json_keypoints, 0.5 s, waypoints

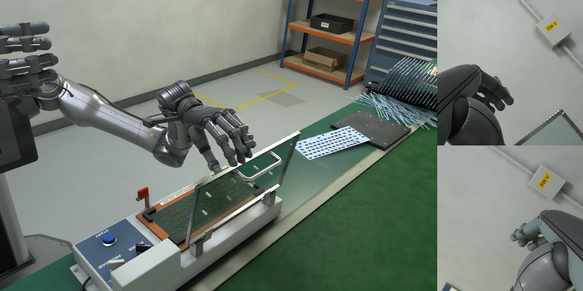R 695 55 610, 36 93 10, 93 -37 5, 114, tips 18 -13 147, 25 124 148, 5 125 149, -15 125 145, -33 123 122. L 801 337 326, 77 -11 -63, -61 16 -77, 72, tips 16 -12 148, 25 -102 149, 5 -102 149, -15 -103 145, -32 -105 130. Camera 1238 -140 767, -59 62 -52, 70 71 5
{"right": {"points": [651.9, -56.5, 598.4, 632.9, 79.4, 607.0, 757.5, 30.2, 613.6], "thumb": [17.7, -12.6, 147.0], "index": [25.1, 124.1, 148.4], "middle": [4.7, 124.6, 149.1], "ring": [-14.9, 125.1, 144.7], "little": [-33.4, 122.9, 122.4]}, "left": {"points": [708.8, 350.0, 401.5, 772.6, 344.4, 290.1, 829.2, 329.9, 361.2], "thumb": [16.1, -12.3, 148.1], "index": [24.9, -102.0, 149.4], "middle": [4.9, -102.3, 149.1], "ring": [-14.8, -102.9, 144.6], "little": [-32.2, -104.9, 129.9]}}

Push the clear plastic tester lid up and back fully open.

{"right": {"points": [652.1, -56.5, 598.2, 633.0, 79.4, 607.0, 757.7, 30.3, 613.6]}, "left": {"points": [713.3, 350.1, 401.1, 781.3, 343.4, 294.8, 829.9, 331.5, 356.1], "thumb": [18.7, -14.1, 148.0], "index": [24.9, -101.9, 149.4], "middle": [4.8, -102.7, 149.1], "ring": [-14.8, -102.7, 144.6]}}
